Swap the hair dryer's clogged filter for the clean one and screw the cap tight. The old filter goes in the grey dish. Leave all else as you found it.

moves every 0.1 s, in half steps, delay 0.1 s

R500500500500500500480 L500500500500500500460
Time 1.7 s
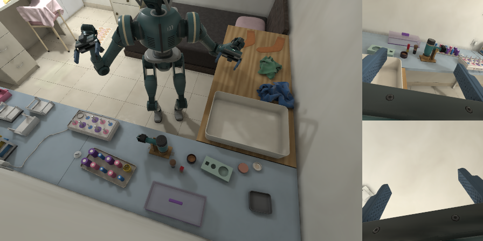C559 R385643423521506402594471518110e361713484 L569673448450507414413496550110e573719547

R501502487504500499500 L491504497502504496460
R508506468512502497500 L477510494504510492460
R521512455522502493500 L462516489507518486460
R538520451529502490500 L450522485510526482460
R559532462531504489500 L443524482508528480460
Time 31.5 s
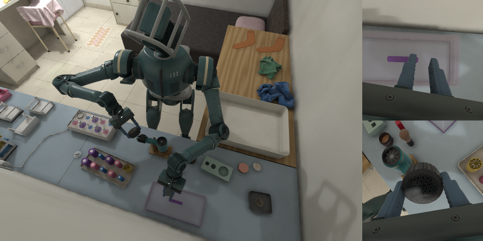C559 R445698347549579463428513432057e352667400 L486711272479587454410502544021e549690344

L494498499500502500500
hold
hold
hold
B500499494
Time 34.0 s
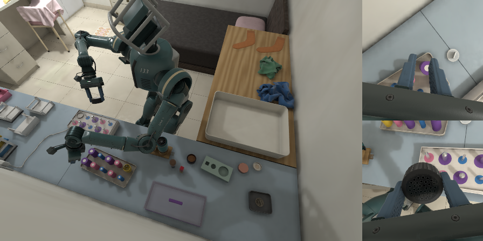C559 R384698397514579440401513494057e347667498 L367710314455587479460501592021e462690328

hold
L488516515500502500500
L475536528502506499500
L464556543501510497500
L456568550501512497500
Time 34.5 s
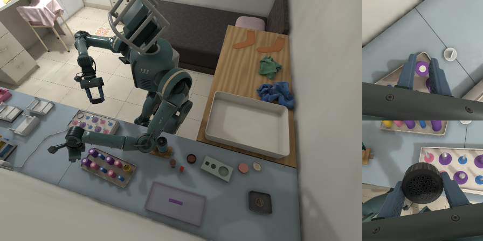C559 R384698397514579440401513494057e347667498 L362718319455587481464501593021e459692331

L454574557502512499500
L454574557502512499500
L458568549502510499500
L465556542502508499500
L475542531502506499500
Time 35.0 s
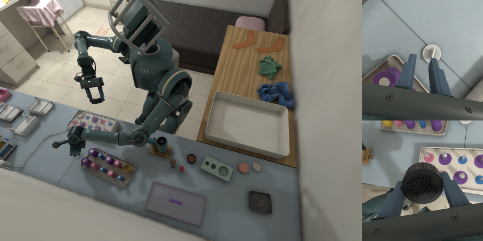C559 R384698397514579440401513494057e347667498 L350737333455588487474500596021e450697342

L483526521500504500500
L492512510
hold
hold
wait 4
L499500498
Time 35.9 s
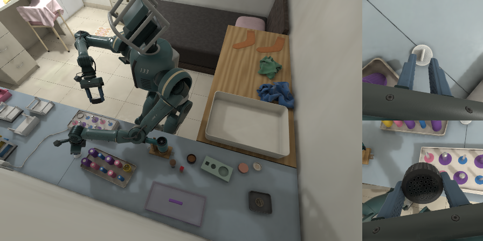C559 R384698397514579440401513494057e347667498 L348740336455588488475500597021e448697344

hold
hold
hold
L494512499
L487526499
L484534498
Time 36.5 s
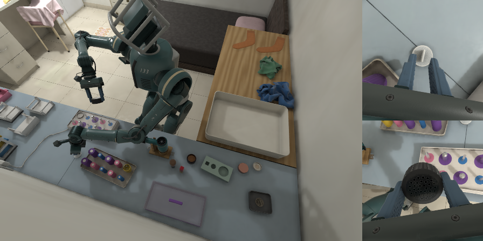C559 R384698397514579440401513494057e347667498 L347742336455588488475500597021e446697346

L484534498
L489528498
L493518500
L496510498
L497506499
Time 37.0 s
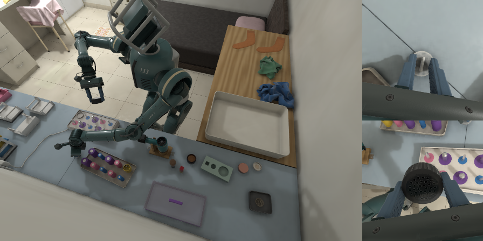C559 R384698397514579440401513494057e347667498 L344749336455588488475500597021e443697349

hold
hold
L500500500500498500478
hold
hold
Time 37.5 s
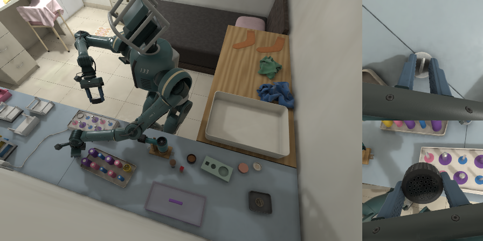C559 R384698397514579440401513494057e347667498 L343750336455588488475500597013e443697350

hold
hold
hold
L502476499
L503450501500502500500
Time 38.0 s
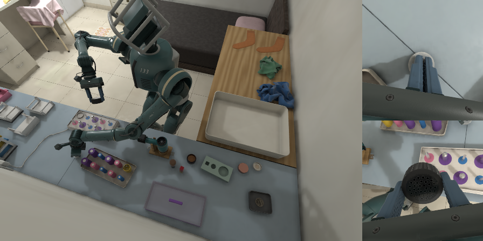C559 R384698397514579440401513494057e347667498 L343746335455588488475500597002e443697349

L514426507500510500500
L528418513502516499500e526494464
L536420515502522499500e531496463
L537434516502524499500
L530454514500520500500
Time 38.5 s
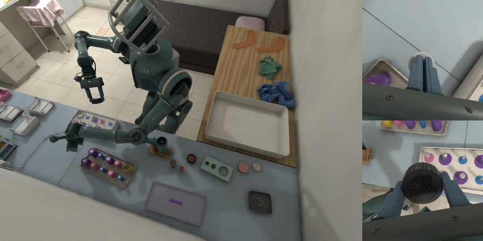C559 R384698397514579440401513494057e347667498 L351728339453588495490500599002e450695340

L523468509500514500500
L512484507
hold
hold
hold
hold
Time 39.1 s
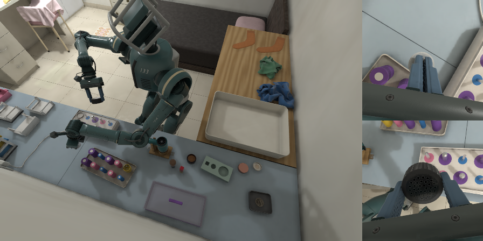C559 R384698397514579440401513494057e347667498 L354723340453588498496500600002e452694337

hold
hold
L500502500
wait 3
B500500503
B500502512
B499503526
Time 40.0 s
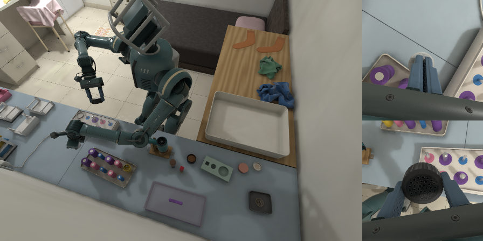C559 R385698396515579440401513492057e346667496 L355724338453588497494500600002e454694337

B499505539
B498506551
B498507559
B498508567
B498509572
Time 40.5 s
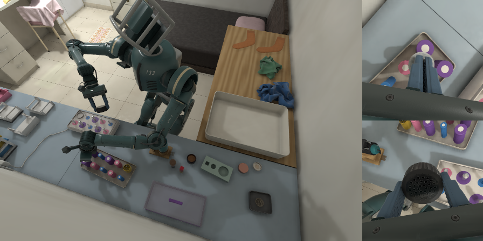C559 R398698378527579445405513473057e341667469 L381724316455588488475500597002e478694334

B498509574
B498508573
B497508571
B497508565
B498507557
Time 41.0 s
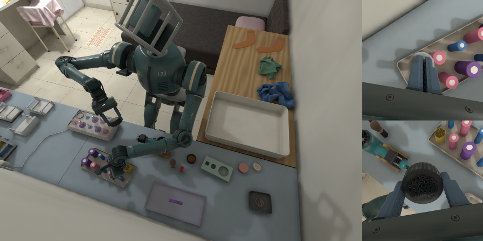C559 R422698359541579454416513448057e342667431 L422724295459588476449500586002e510694339

B499505548
B499504536
B500503523
B500501510
hold
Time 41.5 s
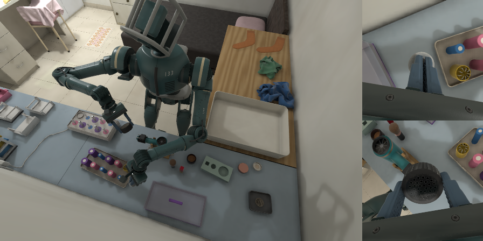C559 R434698353546579459423513438057e346667414 L442724289463588472439500579002e524694343

hold
hold
hold
hold
hold
L513490520500506500500
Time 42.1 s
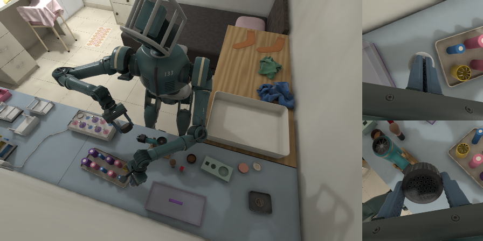C559 R434698353546579459422513438057e346667415 L441724289463588472439500580002e524694343

L527482545502512499500
L543474565502518499500
L550470580502524499500
L555468588502528499500
L556468590502528499500
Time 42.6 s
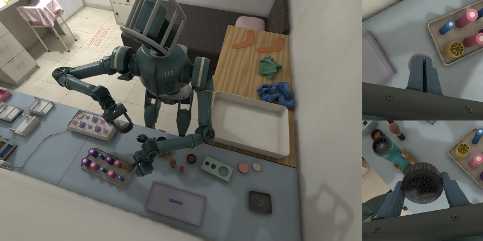C559 R434698353546579459422513438057e346667415 L451717305459588477453501588002e540697345

L556470590502526499500
L558468591502528499500e559506517
L558468591503528501500e555506519
L556468590503526501500
L551474581503524501500
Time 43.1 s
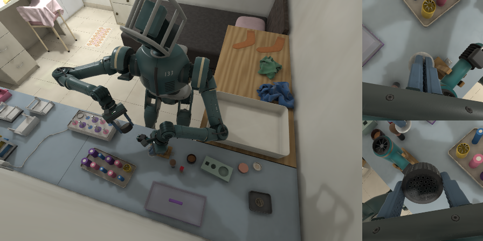C559 R434698353546579459422513438057e346667415 L469708331455589489478501598002e557698349

L542482568501522502500
L528502546501514502500
L514518525500506500500
L505516508502502499500
hold
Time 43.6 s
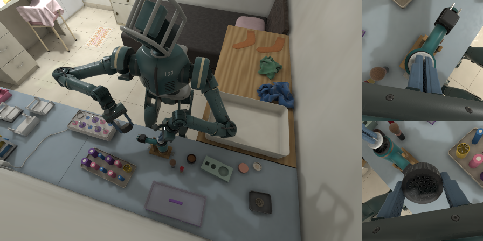C559 R434698353546579459422513438057e346667414 L475708342453588494489500599002e564699353

hold
hold
L499512498
L497522499
L499522498
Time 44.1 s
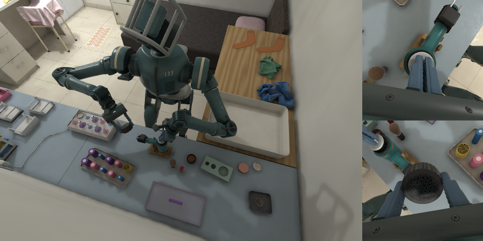C559 R434698353546579459422513438057e346667414 L475710342454588495489500599002e565700354

L499516498
L500510500
L500506500500500500514
hold
hold
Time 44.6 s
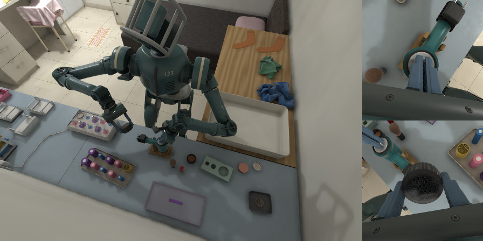C559 R434698353546579459422513438057e346667414 L475713342453588495489500599009e565701355

hold
hold
hold
L502480499
R502500499 L507458500
R515502497502496506500 L535452503499500506500
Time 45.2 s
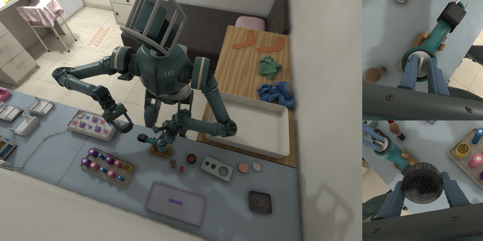C559 R434698353546579459422513438057e346667414 L476709342453588495489500599016e565699354

R529504493504492514500 L567458504498500508523
R548506490507488522500 L588470507499500510500
R557508489509486525500 L594480508499502510500e598478577
R561508487512484526500 L594484508499502510500
R562508485512484526500 L593486506500500512500
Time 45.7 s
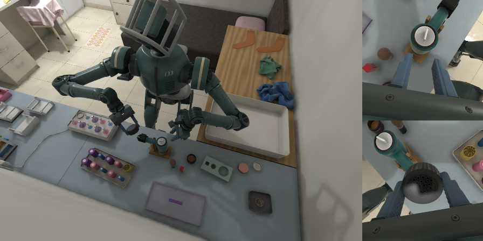C559 R445699351535588469428504431057e358665389 L496701343446584494490500599039e589692371

R563510487511484524500 L583488506501498509500
R562508488511482524500 L570488504500500507500
R561508487514480525500 L550490503499500506500
R561508487515480523500 L534494501499500503500
R563508487514482522500 L520498501
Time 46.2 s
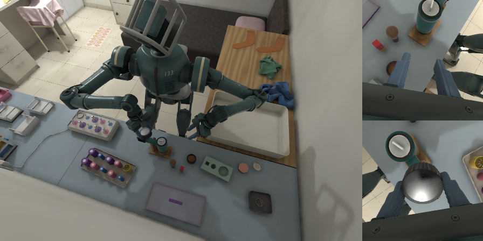C559 R462702347517597485441498419057e382660368 L515698345441580493489500599039e606674392

R562508488514482522500
R553512489515482519500
R544518490512486514500
R529526493507492510500
R515526497503496505500
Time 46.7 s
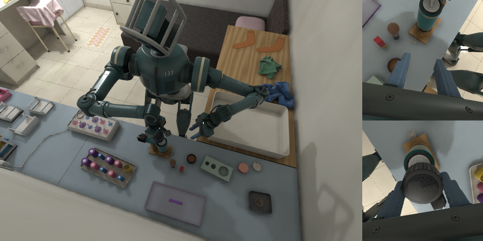C559 R476706344501600499454500411057e403659360 L516698345440580494490500599039e606675393

R506518498
hold
hold
hold
R500510500
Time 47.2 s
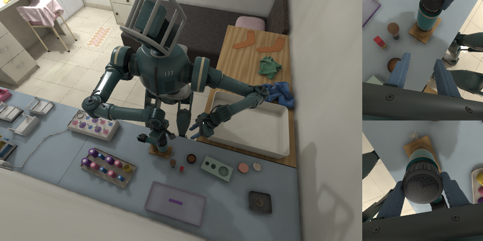C559 R478709344500600500455500411057e404660360 L516698345440580494489500599039e606675393

R500518500
R500520500
R500516500
R500512500
R499512498
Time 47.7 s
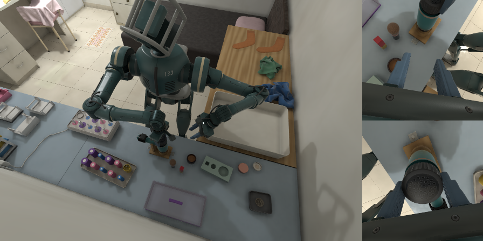C559 R478713344500600500455500411057e404662360 L516698345440580494489500599039e606675393

hold
hold
hold
R500504500498544501500
R500504500497590499500
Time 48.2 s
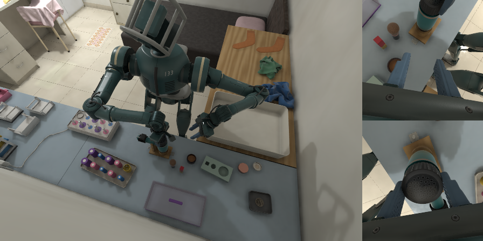C559 R478714344500600501444501417057e404663360 L516698345440580494489500599039e606675393

R502504499497604499500
R502504499497608499500
R502504499496608501500
R502504499497608502500
R502504499498608501500
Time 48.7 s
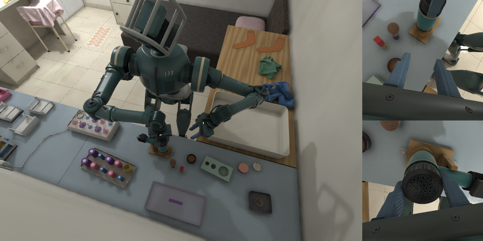C559 R478714344501600500400501502057e405663360 L516698345440580494489500599039e606675393

R502504499498608501500
R502504499498606501500
R502504499497608499500
R501504497497608499500e502492499
R501504497497606499500 Le500498500
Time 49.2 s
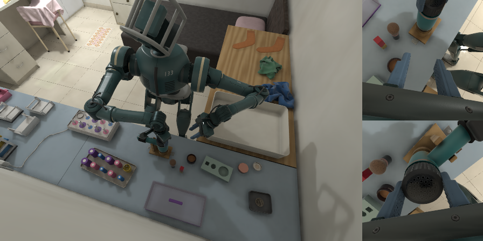C559 R479714344501600500449500586057e405663360 L516698345440580494489500599039e606675393

R501504497498608501500
R501504497497610499500
R501504497497608499500
R499504496497608499500
R499504496497608499500
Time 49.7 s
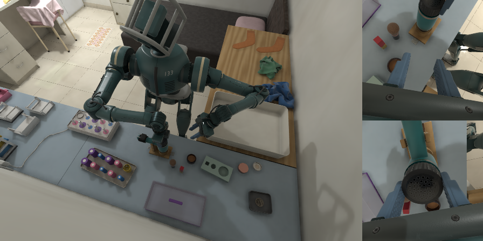C559 R479714343500600501546499589057e405663360 L516698345440580494489500599039e606675393

R499504496497608499500
R499504496496606501500
R498504497496608501500
R498504497496608501500
R498504497498608501500
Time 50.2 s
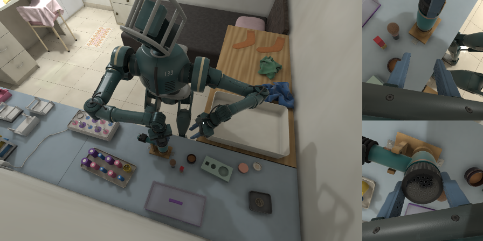C559 R478714343501600501600499509057e405663360 L516698345440580494489500599039e606675393

R496504498498610501500
R496504498497610502500
R497504499498608501500
R497504499498608501500
R496504501498608501500
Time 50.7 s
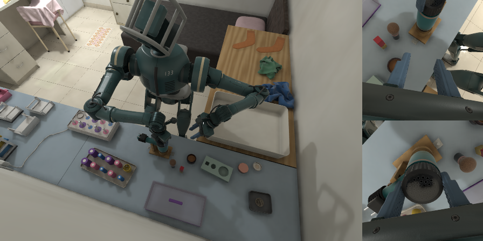C559 R478715343501600500560500420057e404664360 L516698345440580494489500599039e606675393

R497504502498600501512
R498504501498564501500
R500502500498522501500
hold
R500498500500494500500
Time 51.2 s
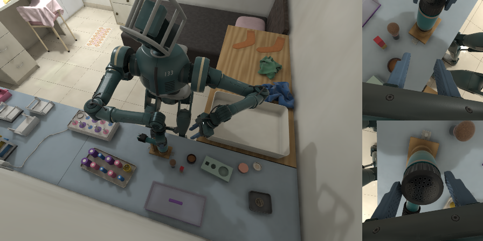C559 R478715343500600500516500401069e404665360 L516698345440580494489500599039e606675393

R500498500500456500500
R500500500501416502500
R500500500501398502500
R502500499503398501500
R500500500503396501500
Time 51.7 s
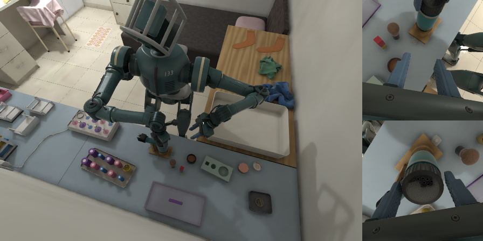C559 R478715343500600500577500436069e404664360 L516698345440580494489500599039e606675393

R500500500501396502500
R500498500500394500500
R503498501500396500500
R500500500501396502500e500504500
R500500500501398502500
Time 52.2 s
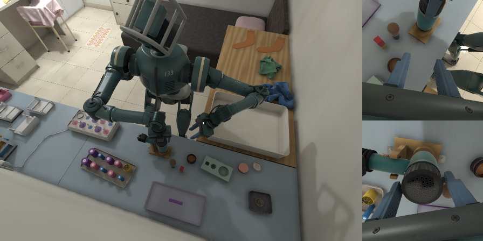C559 R478715343500600500595500530069e404663360 L516698345440580494489500599039e606675393

R500500500501398502500
R500500500501394502500
R501500502503396501500
R502500499503398501500
R502500499501396502500
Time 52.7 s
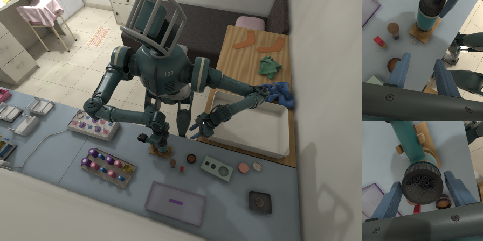C559 R478715343500600500528500596069e405663360 L516698345440580494489500599039e606675393

R500500500501396502500
R501498502501396502500
R500498500501396502500
R500500500503396501500
R500500500503394501500
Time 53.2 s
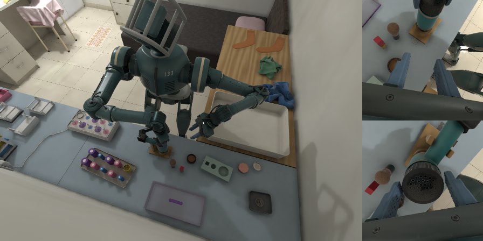C559 R478715343500600500435500576069e405662360 L516698345440580494489500599039e606675393

R500500500500394500500
R502500499500404500500
R502500499501440502500
hold
hold
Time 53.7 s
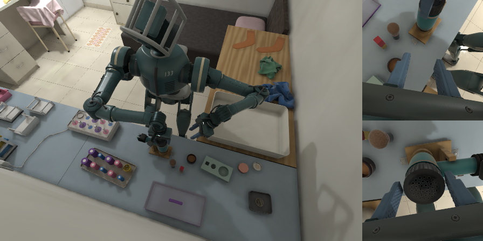C559 R478715343500600500402500519069e405662360 L516698345440580494489500599039e606675393

R498500501500500500460
R500500500500500500460
R500500500500500500460
R500500500500500500460
R500500500500500500490
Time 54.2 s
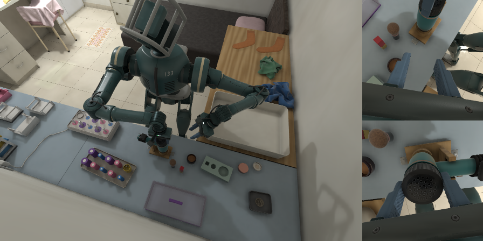C559 R478715343500600500402500519058e405662360 L516698345440580494489500599039e606675393

R500500500500500500490
R500500500500500500490
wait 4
R502500499500544500500
R502500499499590498500
R502500499499604498500
R502500499498606497500
R503500498496606498500
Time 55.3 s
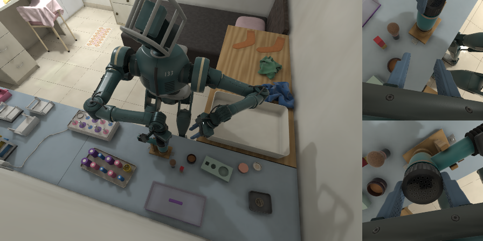C559 R478715343499600501432499573058e405662360 L516698345440580494489500599039e606675393

R502500496496604498500
R501500494496606498500
R501500494494606499500
R501500494494606499500
R500500493493608500500
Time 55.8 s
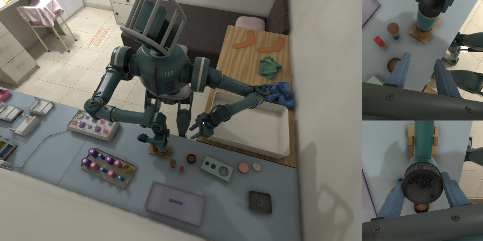C559 R478715343500600503535498594058e405663360 L516698345440580494489500599039e606675393

R500500493493606500500
R497500492493606500500
R496500493494606502500
R496500493494606502500e500504500
R497500495495604503500e500504500
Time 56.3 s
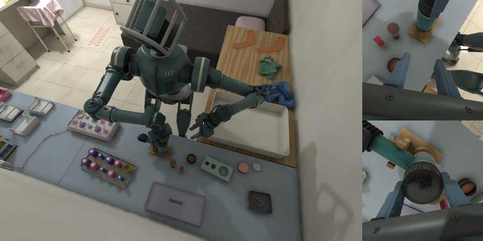C559 R478715343501600502595498531058e405664360 L516698345440580494489500599039e606675393

R495500496495604503500
R495502496495606503500
R493502497497606502500
R494502499498608501500
R497502499498602501500
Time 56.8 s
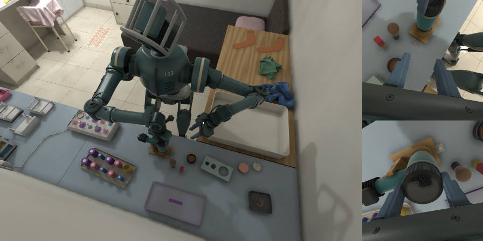C559 R478715343501600500578499437058e404665360 L516698345440580494489500599039e606675392

R497502499499580503500
R498502501498558501500
R498502501498532501500
hold
hold
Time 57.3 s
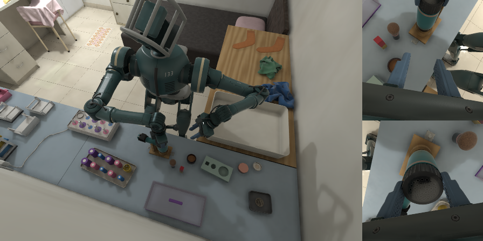C559 R477715342499600500535500406058e405664360 L516698345440580494489500599039e606675392

R502502503499504498528
hold
hold
hold
hold
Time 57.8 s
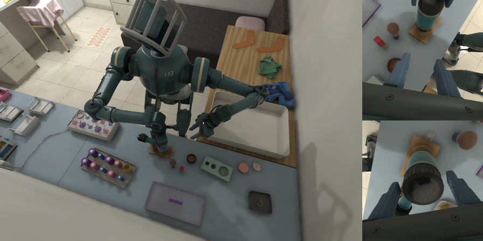C559 R478715343500600500534500406085e404665360 L516698345440580494489500599039e606675392

hold
R500496500
R500476500
R496454501
R483440504496498493500
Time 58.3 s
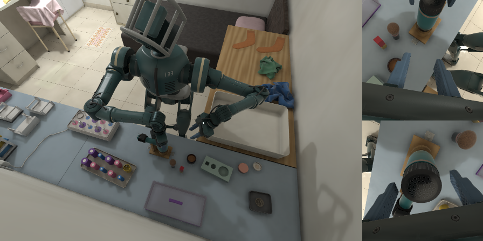C559 R478711343500600499534499406085e404662360 L516698345440580494489500599039e606675392

R467438508488496486500
R452452510482494480500
R443468511477492477500
R439476513476492475500
R438476512476492475500
